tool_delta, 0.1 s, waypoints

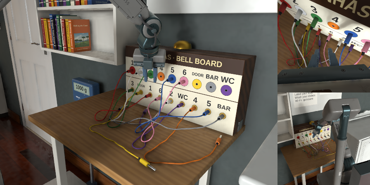R 47 223 833, 8 90 42, 98 0 -19, 24. Camera 394, 0 32 95, 100 -1 0

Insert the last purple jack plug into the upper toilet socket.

R489483541503500493500
